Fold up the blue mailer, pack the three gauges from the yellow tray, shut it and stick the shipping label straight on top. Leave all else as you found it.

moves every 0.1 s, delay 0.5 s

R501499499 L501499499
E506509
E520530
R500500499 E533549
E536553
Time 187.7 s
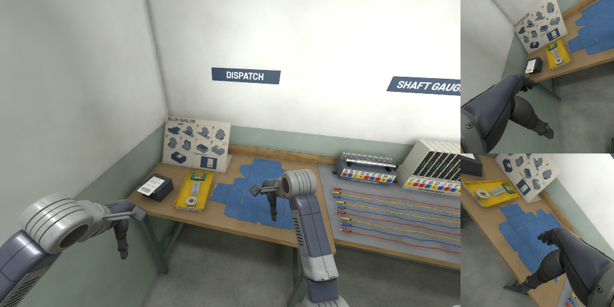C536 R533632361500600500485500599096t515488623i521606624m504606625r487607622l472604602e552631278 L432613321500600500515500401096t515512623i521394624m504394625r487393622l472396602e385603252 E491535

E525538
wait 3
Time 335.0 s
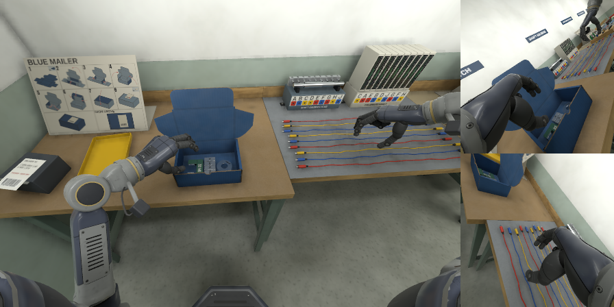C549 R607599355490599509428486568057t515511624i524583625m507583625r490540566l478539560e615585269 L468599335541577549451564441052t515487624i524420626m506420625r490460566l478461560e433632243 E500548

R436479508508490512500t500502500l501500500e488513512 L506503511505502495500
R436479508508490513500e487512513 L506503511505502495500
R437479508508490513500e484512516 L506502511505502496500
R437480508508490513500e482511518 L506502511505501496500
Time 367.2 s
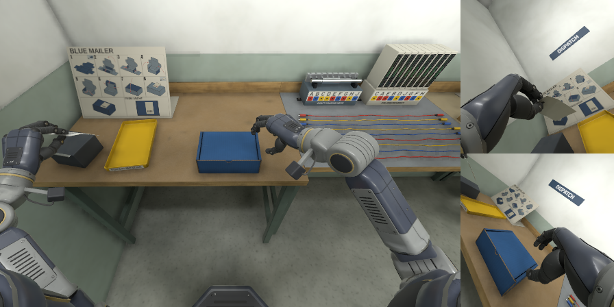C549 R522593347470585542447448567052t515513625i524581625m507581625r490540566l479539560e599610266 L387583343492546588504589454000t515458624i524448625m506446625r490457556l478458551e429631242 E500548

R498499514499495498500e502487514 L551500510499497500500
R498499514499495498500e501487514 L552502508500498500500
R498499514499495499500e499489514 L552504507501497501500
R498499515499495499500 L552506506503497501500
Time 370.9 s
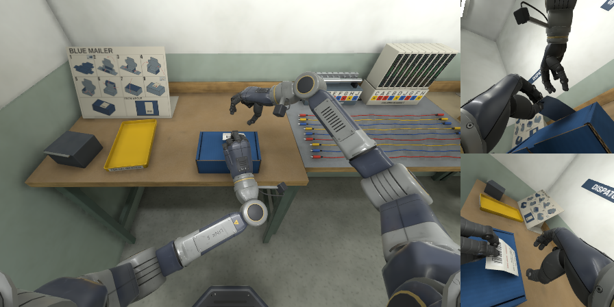C549 R507598381467593519420462546052t515513625i524581625m507581625r490540566l479539560e586586300 L503604358476528593506596473000t515458624i524449625m507447625r490457556l478458551e446627269 E500548

R496517497
R500514498
R500510498
R500505498
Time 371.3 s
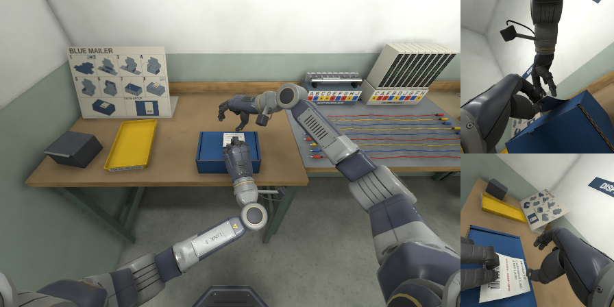C549 R497605380467593519420462546052t515513625i524581625m507581625r490540566l479539560e581590301 L503610356477540589506592461000t515458624i524449625m507447625r490457556l478458551e446629266 E500548

hold
hold
Rt501497500 Lt503489496i498506498m499506497
Lt501496499i499502499m500502499
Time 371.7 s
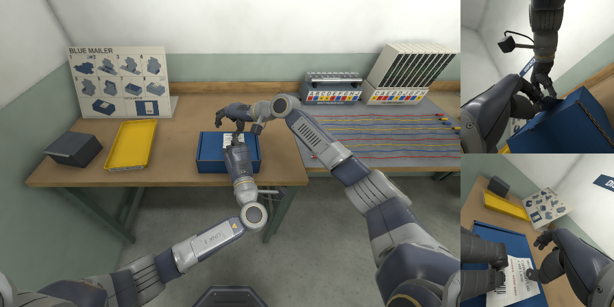C549 R495611379467592519420462546052t515514624i524581625m507581625r490540566l479539560e580592300 L503611356477543587506590457000t515458624i524449625m507447624r490457556l478458551e446629266 E500548

Lt500501500i500499500m500499500
Rt501496501 L500500499t500502500i500498500m500498500
Lt500503500i500497500m500497500
Lt500504500i500496500m500496500
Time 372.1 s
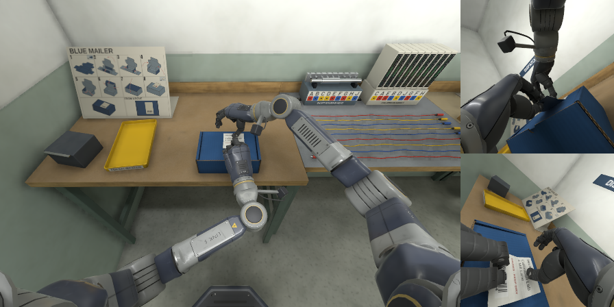C549 R496611379467593519420462546050t515515624i524581625m507581625r490540566l479539560e580593300 L503611356477543587506590457000t515458624i524448625m507447624r490457556l478458551e446629266 E500548

Rt501495500 Lt501509500i500492500m500494500r500502504l500501503
Lt501509500r500501504
Lt501508500r500502507l501502506
Rt501495501 Lm499498501l501501503
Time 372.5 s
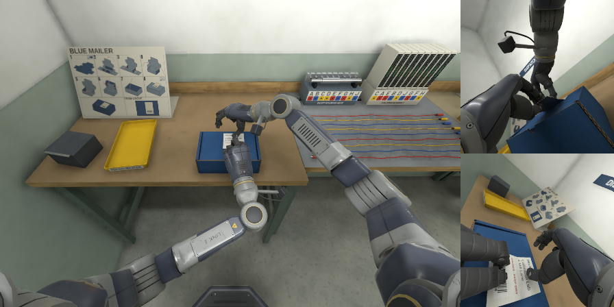C549 R496611379468593519420462546050t515515624i524581625m507581625r490540566l479539560e580593301 L503611356477543587506590457000t515460624i524447625m507445625r490457556l478458551e446629266 E500548

Rt501495501 Lr500500504
Lr500500502l500500502
Rt501494500 Lt501499500r500500502
Lr500500502
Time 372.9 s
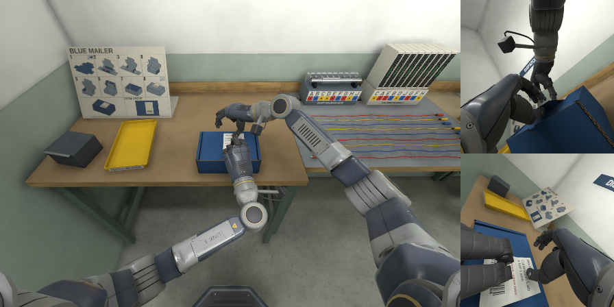C549 R496611379468593519420462546051t515514624i524581625m507581625r490540566l479539560e580593300 L503611356477543587506590457016t515470624i524439625m507439625r490459559l478460553e446629266 E500548

Lt501498500l501500502
L500499498t501498500
Rt502494500 L500499497t501497500
Rt502493500 L500499495
L500499493t501498500
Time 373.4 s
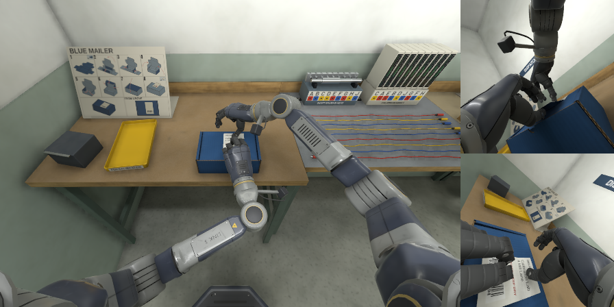C549 R495611379468593519420462546051t515514624i524581625m507581625r490540566l479539560e580593301 L503611356477543587506590457020t515472624i524438625m506437626r490460565l478461558e446629266 E500548

L500498492t500498500
L500497490
L500497489
Rt501494501 L499498488t499500500
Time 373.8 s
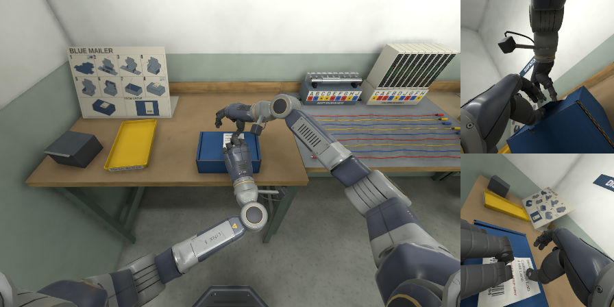C549 R495611379467593519420462546051t515514624i524581625m507581625r490540566l479539560e580593300 L503611355477543587506590457018t515470624i524438625m506437626r490460566l479461559e446629266 E500548

L499497485
L499496480
Rt500493500 L499496478
L499497486
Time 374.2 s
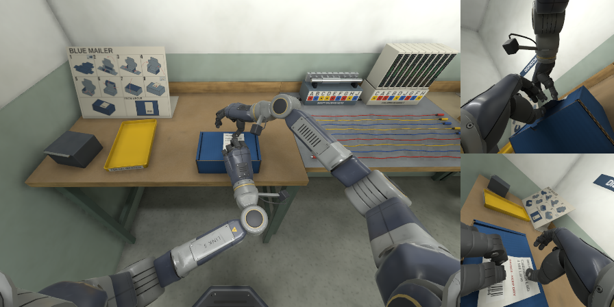C549 R495611379468593519420462546052t515513624i524581625m507581625r490540566l479539560e580593300 L503611353477543587506590457016t516468625i524438625m506437626r490460566l479461559e446629264 E500548

L499499495
hold
hold
hold
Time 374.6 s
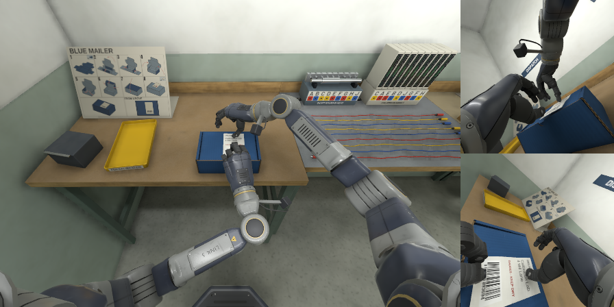C549 R495611379467593519420462546052t515514625i524581625m507581625r490540566l479539560e580593301 L503609346477543587506590457015t515468625i524438625m506437626r490460566l479461559e445631260 E500548

L500500500
hold
L500500500
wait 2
R500497498 L487488501492501500500
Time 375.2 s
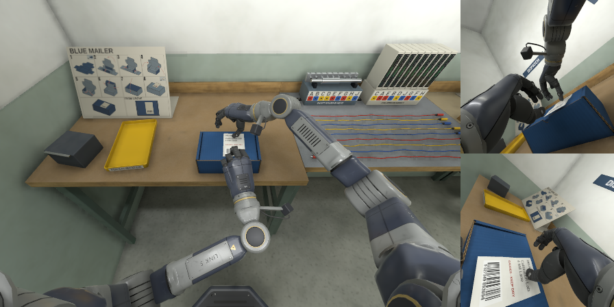C549 R495611379467593519420462546052t515513624i524581625m507581625r490540566l479539560e580593301 L503609343477543587506590457015t515468625i524438625m506437626r490460566l479461559e445631258 E500548

R500492494 L473477502485502500500
R499492483t500497500 L465477502484506500500
R499496474t500504500 L462483502486511500500
R500502479t500505500 L461487503489514499500
R500506489t500505500 L461490504491516498500
R499508496 L463492505492515498500
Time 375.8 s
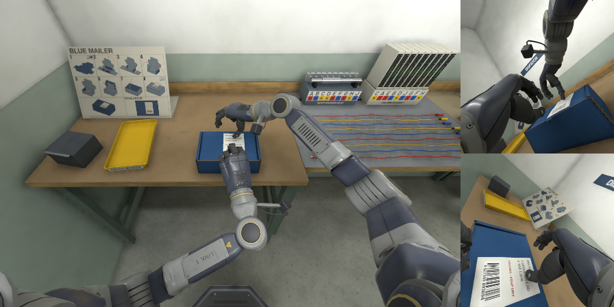C549 R495610379468593519420463546057t515509625i524581625m507581625r490540566l479539560e580592300 L499606343477550583506586450015t515468625i524438625m506437626r490460566l479461559e444631257 E500548

R499507499e501500499 L466492504492514499500
R500506500 L468492504492515499500
L468493504493515499500
R499504499t499499500 L468494505492515499500
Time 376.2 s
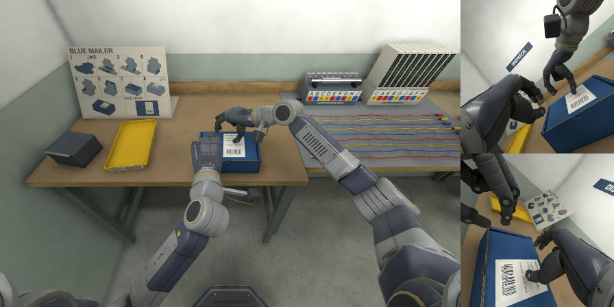C549 R495610371467593519420462546054t515512625i524581625m507581625r490540566l479539560e584596297 L481599345494568573494573432016t515468625i524438625m506437626r490460566l479461559e442633244 E500548

R498497497 L466493506491517498500e470492535
R499491492t499498500 L465492505491517498500
R499491482 L477494501495511499500
R500496473 L494496498
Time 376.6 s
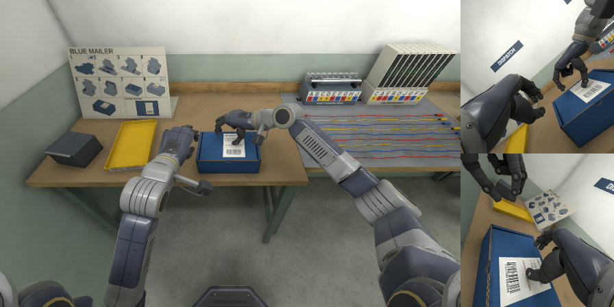C549 R496612371467593519420462547051t516515624i524581625m507581625r490540566l479539560e584596296 L468596347508575566482566427016t515468625i524438625m506437626r490460566l479461559e441633244 E500548

R502502478
R502506489
R500510496
R499509499
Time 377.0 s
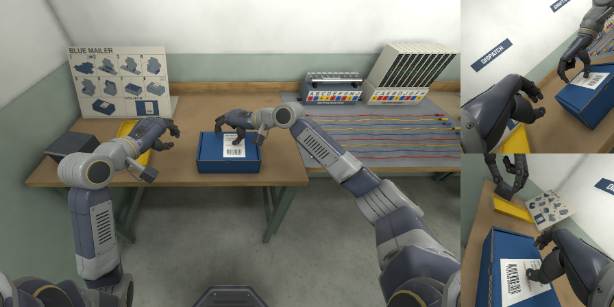C549 R496610368468593519420463546052t515514624i524581625m507581625r490540566l479539560e585595295 L454594349523582553466558426015t515468625i524438625m506437626r490460566l479461559e431630256 E500548

R500506500
R499503500
R499488502
R503472506e503482512
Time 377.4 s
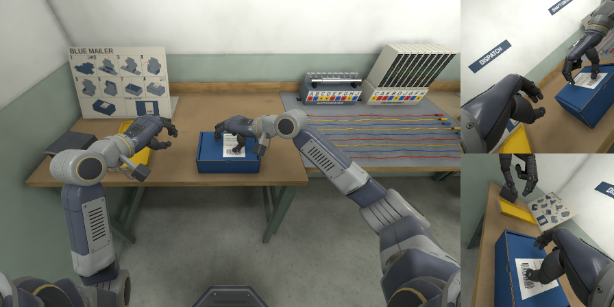C549 R495611361467593519420462546052t515513624i524581625m507581625r490540566l479539560e588599292 L454593349524582552465558426015t515468625i524438625m506437626r490460566l479461559e428629259 E500548

R516467510
R531471513 L500499498500500500500
R540478515
R543483516 L501499499
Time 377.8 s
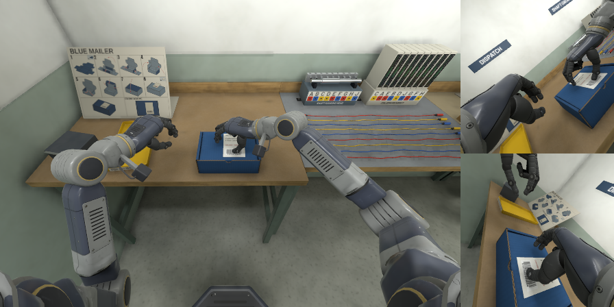C549 R496612361468593519420463546051t515514624i524581625m507581625r490540566l479539560e588599292 L454593349524582552465558426015t515468625i524438625m506437626r490460566l479461559e429629259 E500548

R544485516e511489498
R544485517e510487499
R545485517e508486501
R544485516
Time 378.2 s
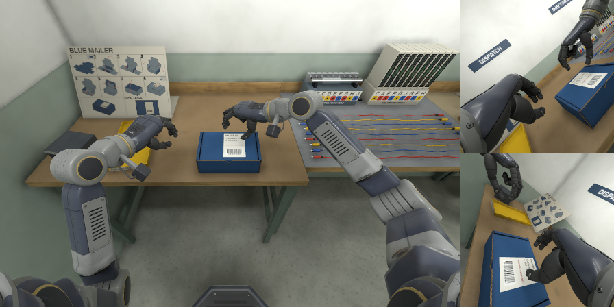C549 R505599366468593519420462546052t515513624i524581625m507581625r490540566l479539560e591592294 L454593349524582552465558426015t515468625i524438625m506437626r490460566l479461559e429629259 E500548

R544485516
R540486515
R525491509
hold
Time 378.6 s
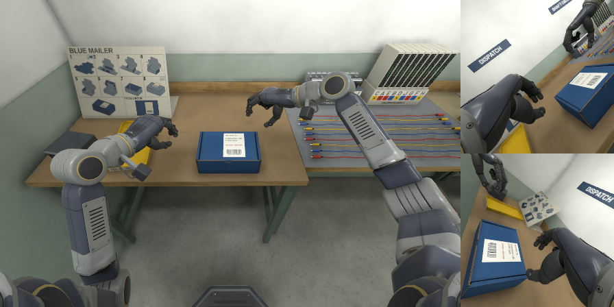C549 R527592375467593519420462546052t515513624i524581625m507581625r490540566l479539560e596587293 L454593349524582552465557426015t515468625i524438625m506437626r490460566l479461559e429629259 E500548

hold
hold
hold
hold
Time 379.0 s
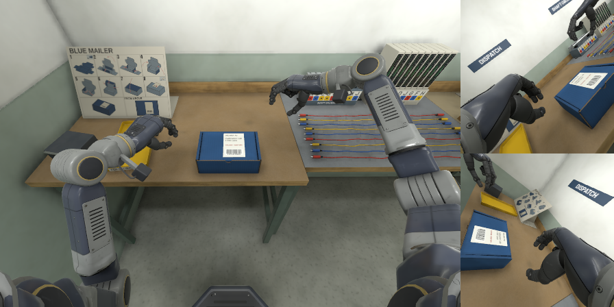C549 R542587381467592519420462546052t515513624i524581625m507581625r490540566l479539560e598582294 L454593349524582552465557426015t515468625i524438625m506437626r490460566l479461559e428629259 E500548

Rt500492500i500508500m500508500 Lt500508500i500492500m500492500
Rt500483500i500516500m500517500 Lt500517500i500483500m500484500
Rt500478499i500522499m500523500 Lt500523500i500477500m500478500
Rt500483499 Lt500526500i500475500m500475500
Ri500508498m500509499 Lt500525499i500475499m500475499
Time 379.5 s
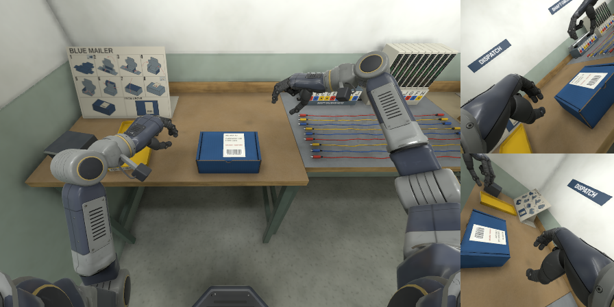C549 R543586381467593519420462546052t515513624i524581625m507581625r490540566l479539560e598581294 L454593349524582552465557426015t515468625i524438625m506437626r490460566l479461559e429629259 E500548

R500499499 Lt500520498m500480499
Ri500501500
Rt500499500 Li500496499m500496500
hold
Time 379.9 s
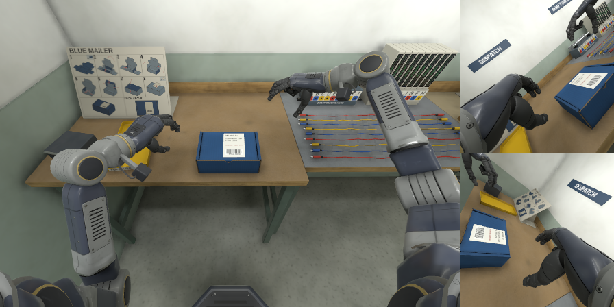C549 R543586381467593519420462546093t515493624i524602625m507601626r490540566l479539560e598581294 L454593349524582552465557426056t515488625i524417626m506418626r490460566l479461559e428629259 E500548

hold
hold
hold
hold
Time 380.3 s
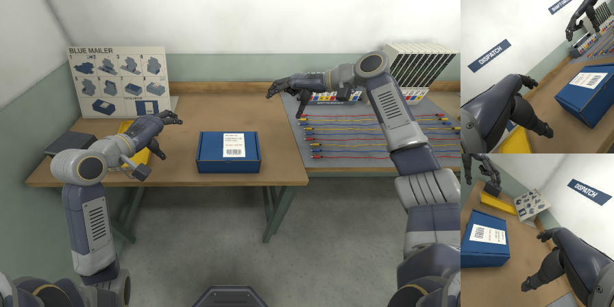C549 R543586381467593519420462546096t515489623i524606624m507607625r490540566l479539560e598581294 L454593349524582552465557426096t515512623i524397625m506394625r490460566l479461559e428629259 E500548

hold
hold
hold
L499499498
hold
hold
L500500499
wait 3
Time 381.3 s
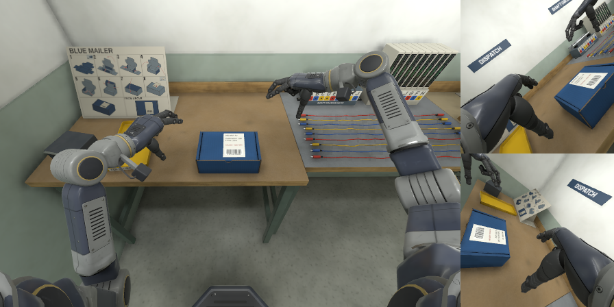C549 R543586381467593519420462546096t515488623i524606624m507607625r490540566l479539560e598581294 L454593348524582552465557426096t515512623i524394624m506394625r490460566l479461559e428629258 E500548

hold
hold
hold
hold
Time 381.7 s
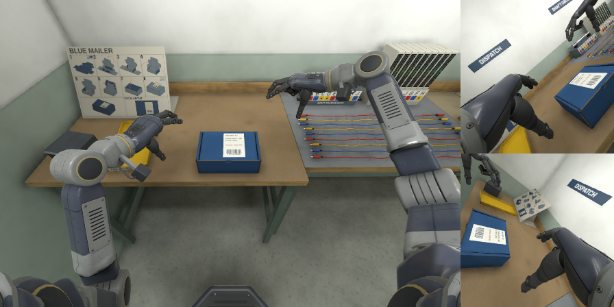C549 R543586381467593519420462546096t515488623i524606624m507607625r490540566l479539560e598581294 L454593348524582552465557426096t515512623i524394624m506394625r490460566l479461559e429629258 E500548

hold
hold
hold
hold
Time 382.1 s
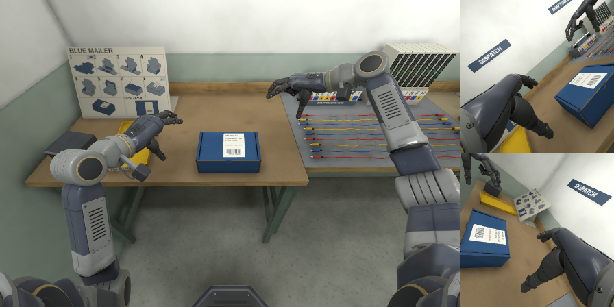C549 R543586381467593519420462546096t515488623i524606624m507607625r490540566l479539560e598581294 L454593348524582552465557426096t515512623i524394624m506394625r490460566l479461559e429629258 E500548

done
